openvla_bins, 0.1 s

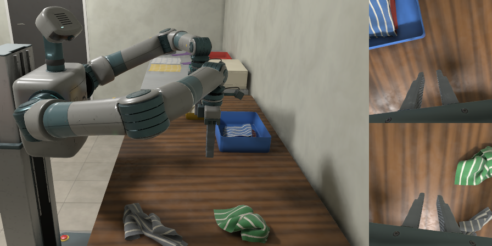R 83 92 1153, -2 93 37, -4 37 -93, 30. L 54 -52 1430, -3 93 37, -4 37 -93, 30. Base. Camera 676, 2 -93 -37

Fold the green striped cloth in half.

128 128 128 128 128 128 60 128 128 128 128 128 128 60 125 107 128
